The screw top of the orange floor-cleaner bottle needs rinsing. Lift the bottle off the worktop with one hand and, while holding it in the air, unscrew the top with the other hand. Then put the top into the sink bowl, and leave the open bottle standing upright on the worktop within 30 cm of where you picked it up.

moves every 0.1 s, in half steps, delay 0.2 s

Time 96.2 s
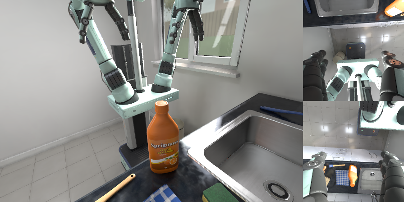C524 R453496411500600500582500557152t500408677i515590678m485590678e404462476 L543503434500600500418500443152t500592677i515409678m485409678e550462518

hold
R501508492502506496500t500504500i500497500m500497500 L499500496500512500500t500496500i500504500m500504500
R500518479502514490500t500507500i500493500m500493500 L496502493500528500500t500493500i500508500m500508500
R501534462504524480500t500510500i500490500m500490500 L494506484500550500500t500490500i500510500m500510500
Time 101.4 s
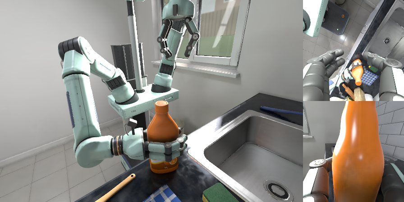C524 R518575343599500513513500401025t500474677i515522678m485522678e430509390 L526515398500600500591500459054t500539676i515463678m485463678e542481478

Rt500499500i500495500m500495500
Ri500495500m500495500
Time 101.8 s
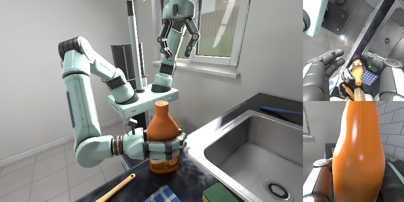C524 R518575343599500513513500401017t500476677i515516678m485516678e430509390 L526515398500600500591500459054t500539676i515463678m485463678e542481478

Rt500506498i500496498m500496498
Rt500518493i500488494m500489494
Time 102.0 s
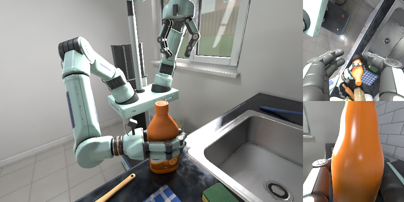C524 R518575343599500514514500401016t500475677i515515679m485514679e431509390 L526515398500600500591500459054t500539676i515463678m485463678e542481478

Rt500528487i500479490m500481490
Rt500528487i500479490m500479490
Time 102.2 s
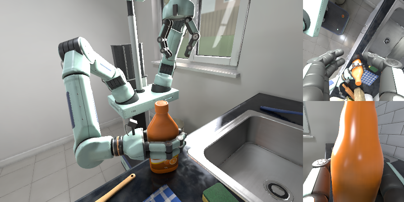C524 R518575343599500514514500401011t500479676i515513677m485512677e431509390 L526515398500600500591500459054t500539676i515463678m485463678e542481478

Rt500523489
R497500500t500517493i500484494
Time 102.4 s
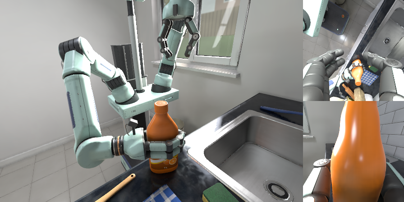C524 R519575343599500514514500401000t500488672i515508674m485508674e431509390 L526515398500600500591500459054t500539676i515463678m485463678e542481478

hold
hold
R498478501
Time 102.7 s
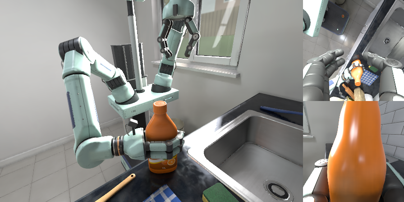C524 R518575343599500514514500401000t500488672i515507674m485507674e431509390 L526515398500600500591500459054t500539676i515463678m485463678e542481478

R500452506
R509424526500502500500
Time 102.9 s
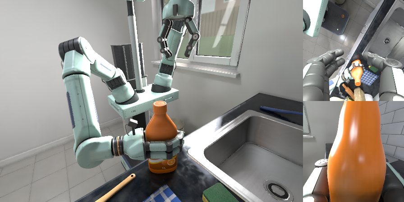C524 R518575343599500514514500401000t500488672i515507674m485507674e430508390 L526515398500600500591500459054t500539676i515463678m485463678e542481478

R523416554
R534438582
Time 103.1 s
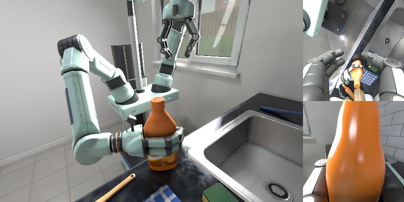C524 R518568345599499513513500401000t500487672i515506674m485507674e430503393 L526515398500600501591500459054t500539676i515463678m485463678e542481478

R538472596498500504500
R539492604 L497500500
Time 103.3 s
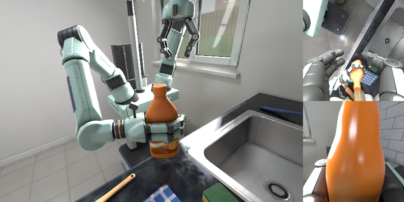C524 R522561353599499513513500401000t500487672i515506674m485506674e429495399 L526515398500600500591500459054t500539676i515463678m485463678e542481478

R539494604e513458536
R539496606500500506500e517464535 L500498503
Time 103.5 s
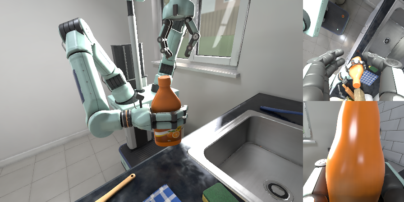C524 R527560364599499512512500401000t500487672i515506674m485506674e430491402 L526515398500600501591500459054t500539676i515463678m485463678e542481478

R540496605
R540496605500500506500
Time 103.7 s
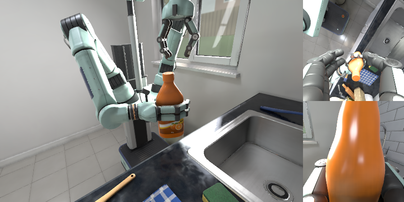C524 R531560375599499512512500401000t500487672i515506674m485506674e431487406 L526515398500600501591500459054t500539676i515463678m485463678e542481478

R538494602
R530496585
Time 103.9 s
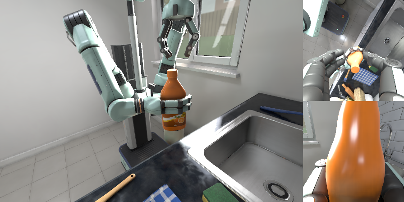C524 R535560386599499511511500401000t500487672i515506674m485506674e433484409 L526515398500600501591500459054t500539676i515463678m485463678e542481478

R521496561
R510498531
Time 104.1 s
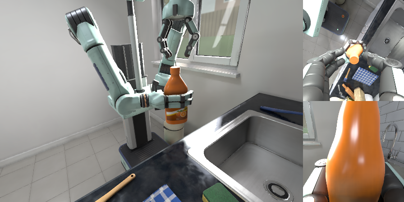C524 R539560396599499511511500401000t500487672i515506674m485506674e434482411 L526515398500600500591500459054t500539676i515463678m485463678e542481478

hold
hold
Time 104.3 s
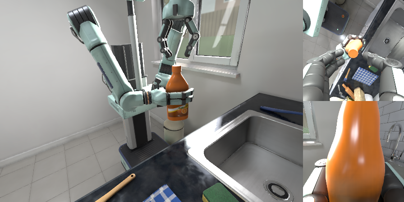C524 R541560399599499511511500401000t500487672i515506674m485506674e435482411 L526515398500600500591500459054t500539676i515463678m485463678e542481478

R498496501
L500502500
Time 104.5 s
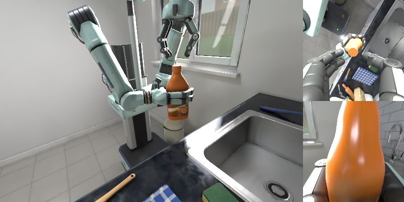C524 R541560399599499512512500401000t500487672i515506674m485506674e435482411 L526515398500600500591500459054t500539676i515463678m485463678e542481478

Ri500485493m500486494 L497512500
R500498500500500506500 L495526497t500499500i500501500m500501500
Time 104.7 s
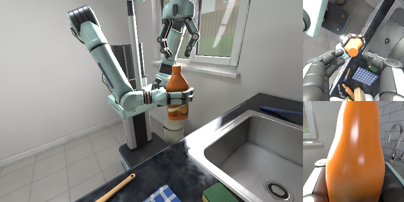C524 R540560400599499512512500401000t500487672i515506674m485506674e435482411 L526515398500600500591500459054t500539676i515463678m485463678e542481478

L493542495t500500501i500500501m500500501
L495552497t500494499i500504499m500504499
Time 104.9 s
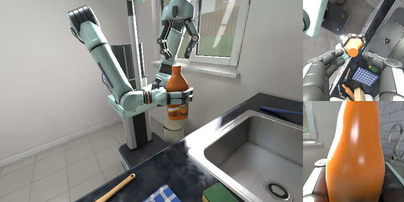C524 R540560399599500512512500401000t500487672i515506674m485506674e435482411 L526518398500600501591500459053t500539676i515463678m485463678e543481478

L496548498t500499500i500501500m500501500
L497534500t500497500i500504500m500504500
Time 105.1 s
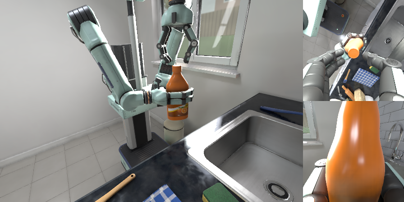C524 R540560399599500512512500401000t500487672i515506674m485506674e435482411 L525524397500600501591500459052t500538677i515464678m485464678e546481479

L500518500t500496501i500504501m500504501
hold
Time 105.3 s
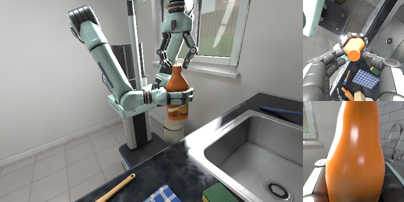C524 R541560399599500512512500401000t500487672i515506674m485506674e435482411 L525528397500600501591500459049t500536676i515465678m485465678e548481479

R500496503 Lt500495500i500505500m500505500
Lt500495500i500505500m500505500
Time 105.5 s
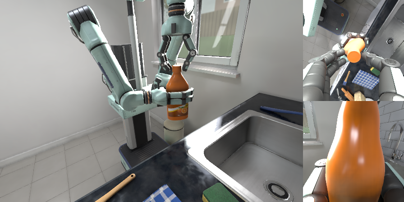C524 R540560399599500512512500401000t500487672i515506674m485506674e435482411 L525529397500600500591500459043t500533677i515468678m485468678e549481479

Lt500494500i500505500m500505500
Lt500499500i500505500m500505500
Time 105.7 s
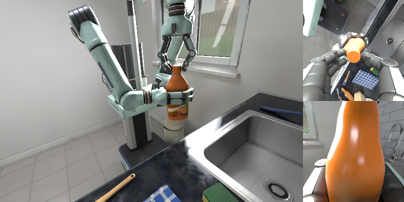C524 R540560400599500512512500401000t500487672i515506674m485506674e435482412 L525529397500600500591500459038t500531677i515471678m485471678e549481479

Lt500501500i500505500m500505500
Li500501500m500505500
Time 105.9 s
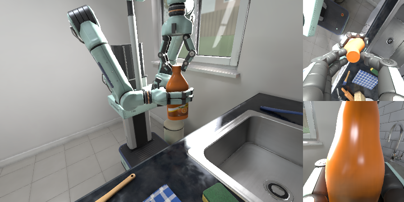C524 R540560400599500512512500401000t500487672i515506674m485506674e435482411 L525529397500600500591500459034t500529677i515472678m485473678e549481479

Lm500505500
Lm500505500
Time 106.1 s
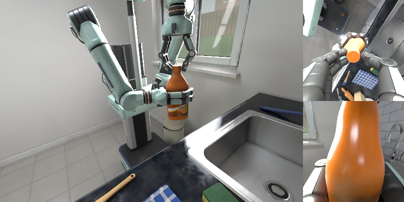C524 R541560400599500512512500401000t500487672i515506674m485506674e435482411 L525528397500600500591500459033t500531677i515474679m485476678e549481479

Lm500505500
Lt500496499i500503499m500502499
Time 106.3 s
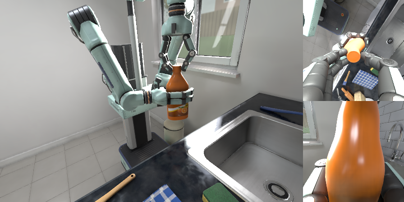C524 R541560400599500512512500401000t500487672i515506674m485506674e435482411 L525528397500600500591500459033t500531677i515473679m485479678e549481479

Lt500486496i500510497m500508497
Lt500480493i500515495m500513495
Lt500479492i500516495m500515494
Lt500479492i500517494m500516494
hold
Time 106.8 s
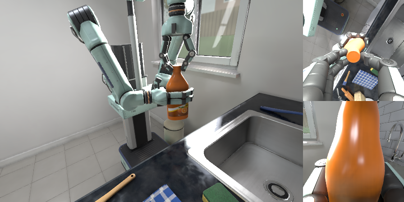C524 R540560400599500512512500401000t500487672i515506674m485506674e435482412 L525529397500600500591500459028t500528676i515475678m485481678e549481479

hold
hold
hold
L500496503
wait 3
L498498501
